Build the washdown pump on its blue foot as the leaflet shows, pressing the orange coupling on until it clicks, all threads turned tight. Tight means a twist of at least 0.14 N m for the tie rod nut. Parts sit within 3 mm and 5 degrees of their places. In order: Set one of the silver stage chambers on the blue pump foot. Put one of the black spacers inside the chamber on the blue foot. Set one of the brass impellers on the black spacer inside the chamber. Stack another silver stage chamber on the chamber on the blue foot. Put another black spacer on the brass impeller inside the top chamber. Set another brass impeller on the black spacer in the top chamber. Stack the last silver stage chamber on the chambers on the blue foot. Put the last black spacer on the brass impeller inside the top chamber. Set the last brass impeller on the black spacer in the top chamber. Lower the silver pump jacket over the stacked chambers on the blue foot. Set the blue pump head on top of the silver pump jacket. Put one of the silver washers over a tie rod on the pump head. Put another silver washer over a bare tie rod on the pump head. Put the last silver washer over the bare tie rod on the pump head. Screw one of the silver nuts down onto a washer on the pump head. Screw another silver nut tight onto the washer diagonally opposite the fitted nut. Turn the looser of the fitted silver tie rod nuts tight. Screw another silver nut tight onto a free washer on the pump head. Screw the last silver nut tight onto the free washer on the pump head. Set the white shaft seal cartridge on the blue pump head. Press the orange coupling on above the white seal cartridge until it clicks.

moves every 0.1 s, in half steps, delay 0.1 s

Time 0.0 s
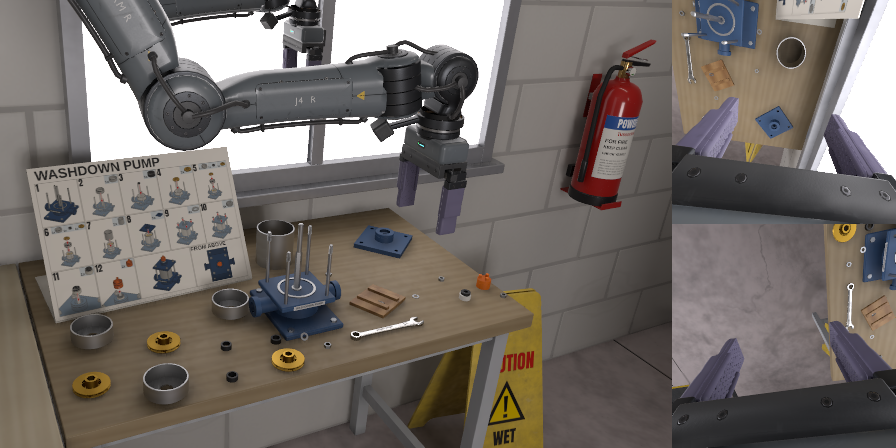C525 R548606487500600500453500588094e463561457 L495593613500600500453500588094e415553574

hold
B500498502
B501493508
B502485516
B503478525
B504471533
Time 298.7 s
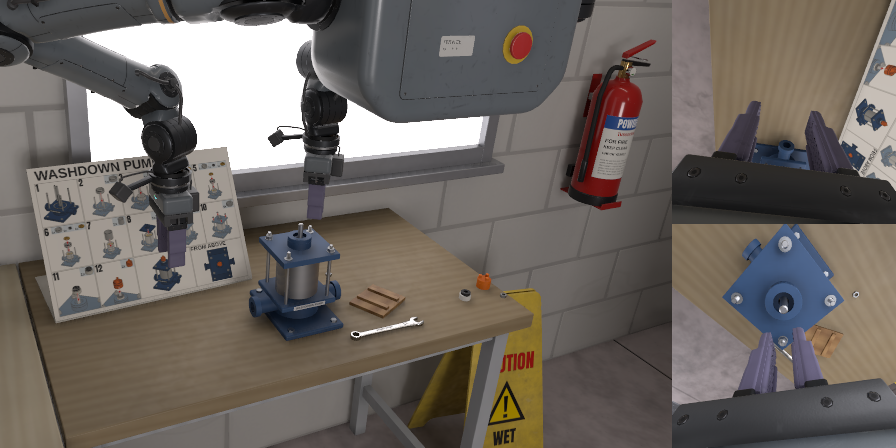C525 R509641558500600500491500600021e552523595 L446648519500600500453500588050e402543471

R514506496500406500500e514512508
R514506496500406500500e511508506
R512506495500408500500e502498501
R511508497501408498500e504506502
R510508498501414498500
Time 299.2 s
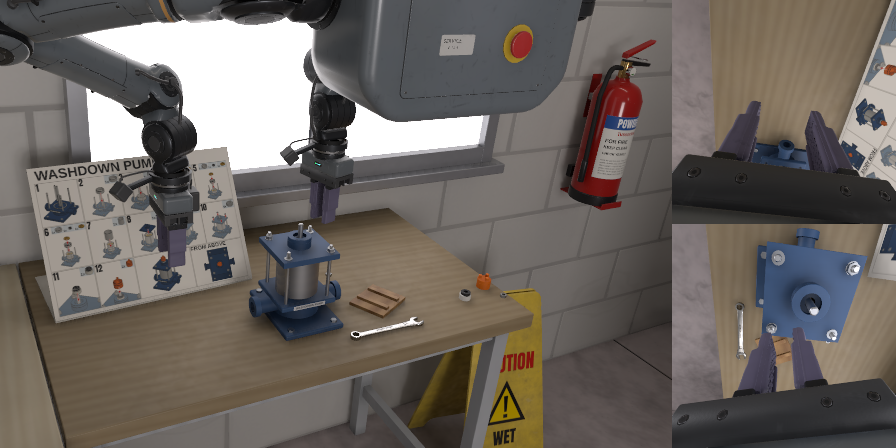C525 R512642557500600500417500556021e554525595 L446648519500600500453500588050e402543472

R511510497500424500500e500502500
R511512497500444500500e510518503
R514518496500464500500
R514526496500484500500
R514534496500496500500
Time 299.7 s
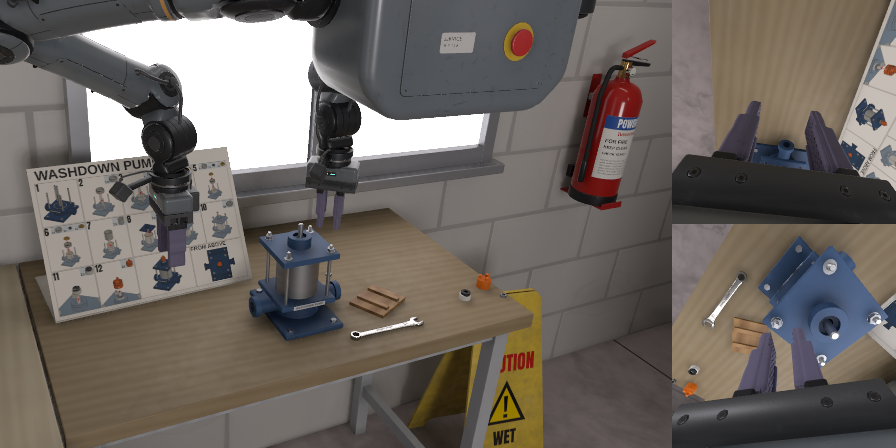C525 R515647556500600500401500514021e555529596 L446648519500600500453500588050e402543472

R511538497e512542499
R507538499e521550502
R505534498e514542499
R500528500500500500487e502522496
R500516500
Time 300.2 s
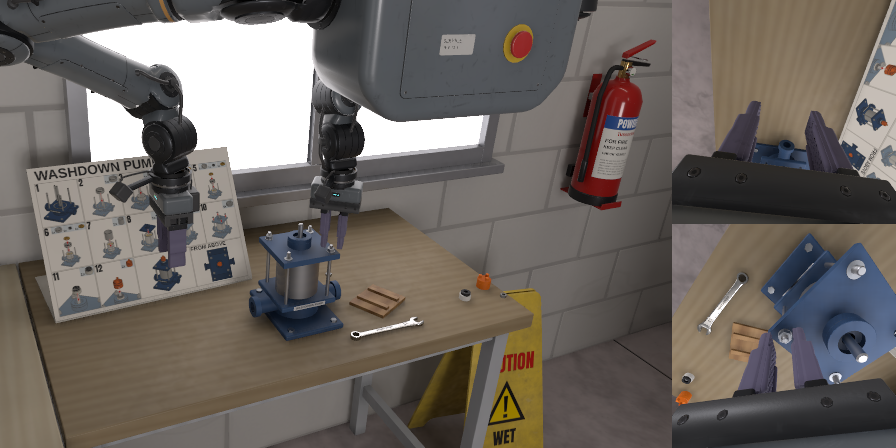C525 R517656555500600500401500514021e558539595 L446648519500600500453500588050e402543472

R500506500
hold
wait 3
R503500499500500500495
hold
hold
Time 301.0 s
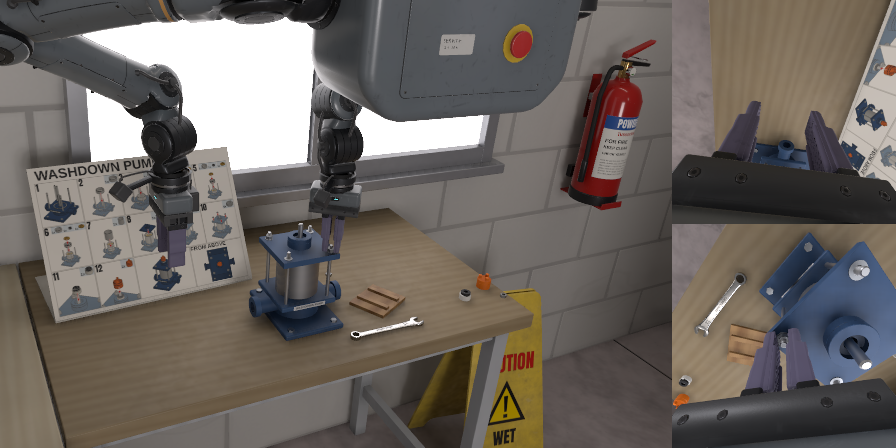C525 R517657556500600500401500514012e557539595 L446648519500600500453500588050e402543472

R501500498500540500500
R501500498500580500500
R501500498500594500500
R500500500500596500500
R500500500500598500500
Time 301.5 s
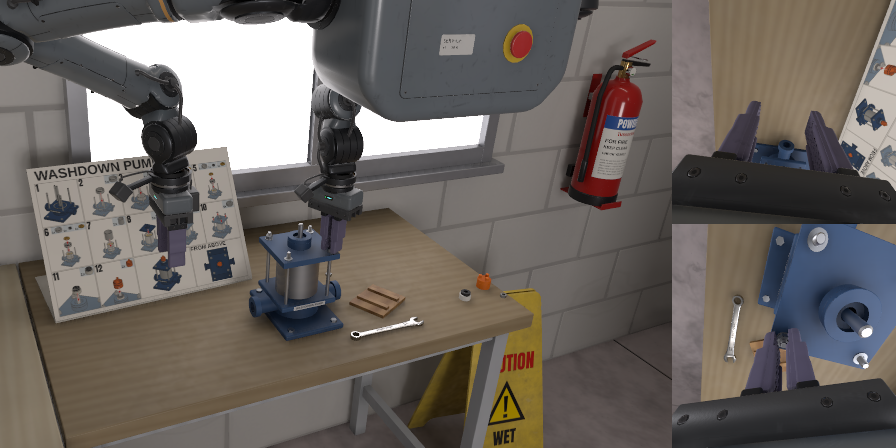C525 R517657555500600500430500571012e563546596 L446648519500600500453500588050e402543472

R500500500500596500500
R500500500499594502500
R499500502499596502500
R499500502500596500500
R499500502500596500500
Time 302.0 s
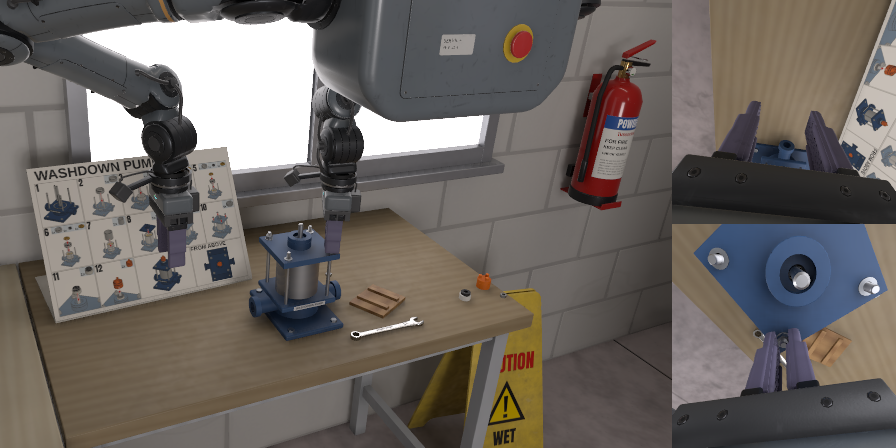C525 R517657555500600500513500599012e570554595 L446648519500600500453500588050e402543472

R498500504500596500500
R498500504500596500500e514520494
R498500504500596500500
R500500504502594501500
R500500504502590501500
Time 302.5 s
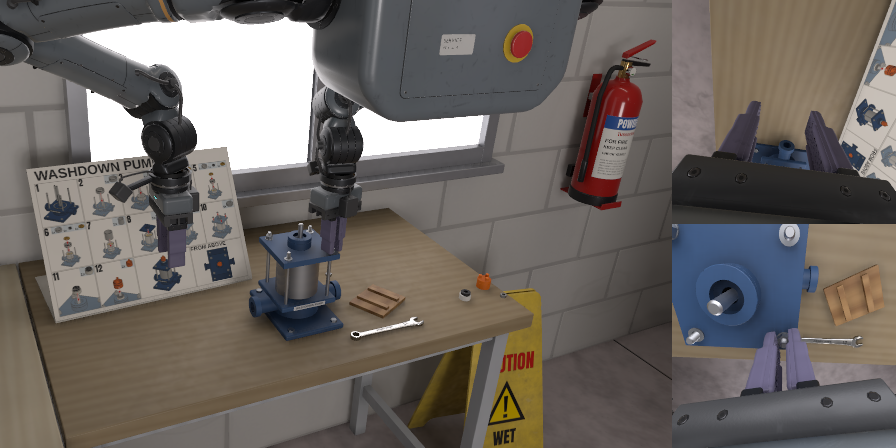C525 R517657555500600500585500552012e574561593 L446648519500600500453500588050e402543472

R500500504500580500500
R500500504500558500500
R502500505501538498500e497498501
R502500505501530498500e490486506
R502500505503526499500
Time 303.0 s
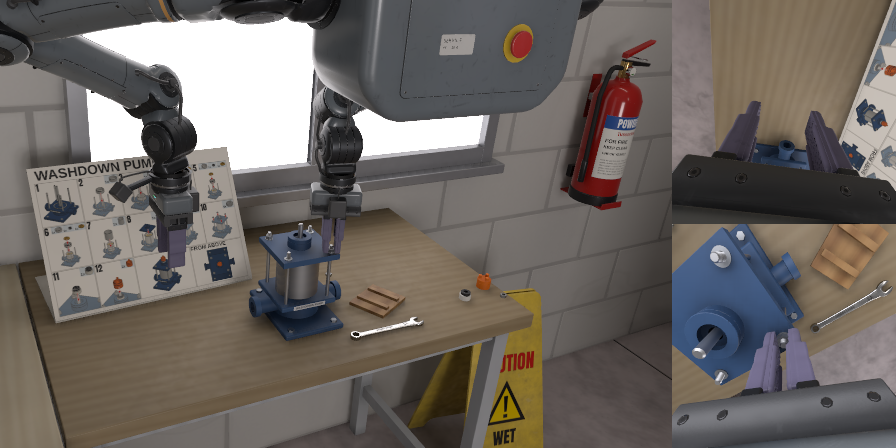C525 R517657555500600499600500503012e576563592 L446648519500600500453500588050e402543472

R502500505503526499500
R502500505501530498500e500500500
R502500505500550500500
R502500505502570501500e498494504
R502500505503578499500
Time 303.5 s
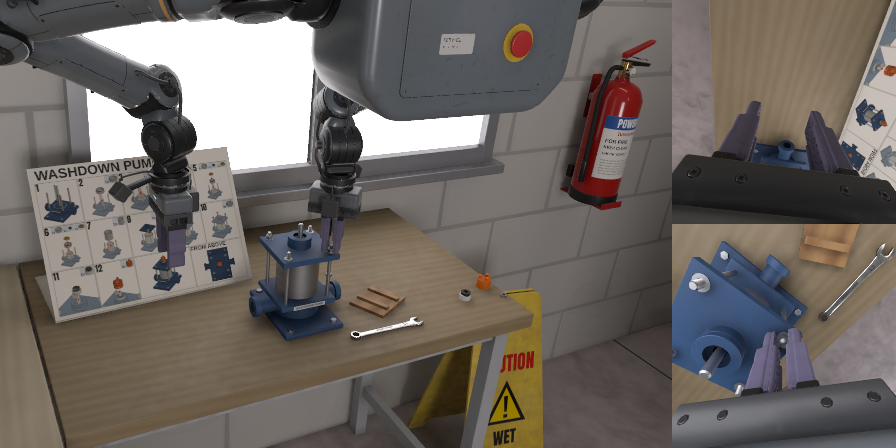C525 R517657555500600499593500463012e576563592 L446648519500600500453500588050e402543472

R502500505501576498500e504506497
R503500506501558498500e500500500
R504500505501538498500e493488505
R504500505501528498500
R504500505501526498500
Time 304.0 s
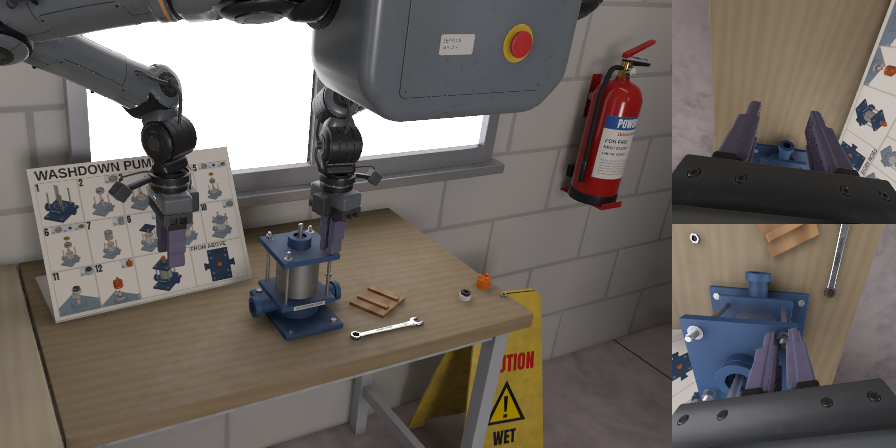C525 R517657555500600499565500424012e575563592 L446648519500600500453500588050e402543472

R504500505501528498500
R504500505501528498500
R504500505501528498500
R504500505501528498500
R504500505501526498500e498494504
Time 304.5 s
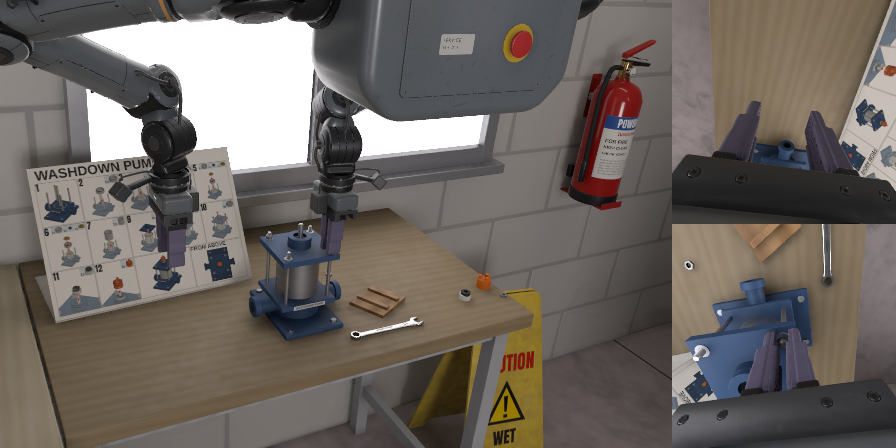C525 R517657555500600500544500410012e577565591 L446648519500600500453500588050e402543472

R504500505501526498500e492486507
R504500505501528498500e492486507
R502500501500492500500e503504499
hold
hold
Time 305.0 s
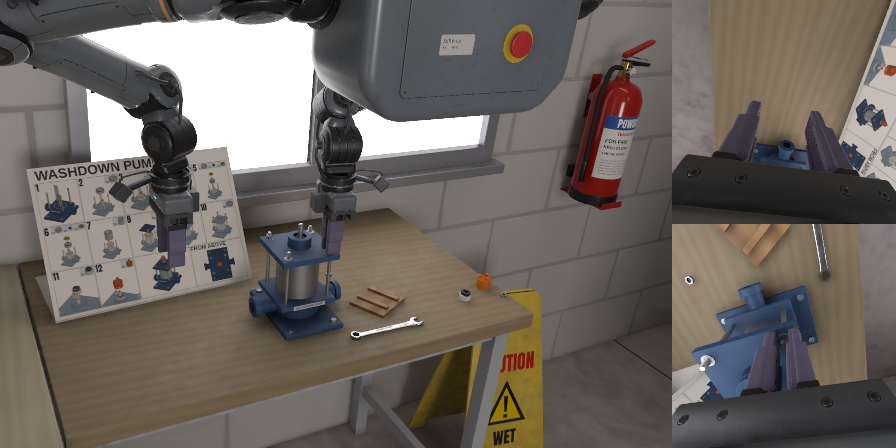C525 R517657555500600500538500408012e576563591 L446648519500600500453500588050e402543472

hold
hold
R499500502500516500500
R501500503502532501500e496494503
R501500503503550499500e494490503
R501500503501558498500
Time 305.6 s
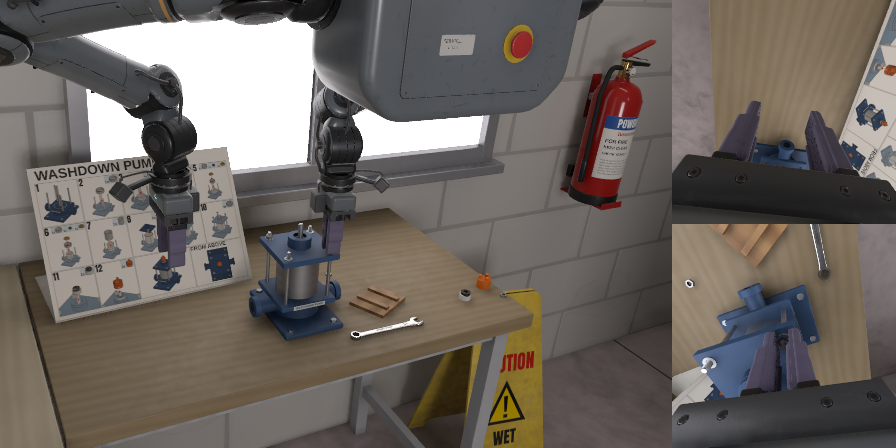C525 R517657555500600500525500403013e575563592 L446648519500600500453500588050e402543472

R499500502500540500500
R499500502500516500500
hold
R499500502500502500500
R499500502500502500510
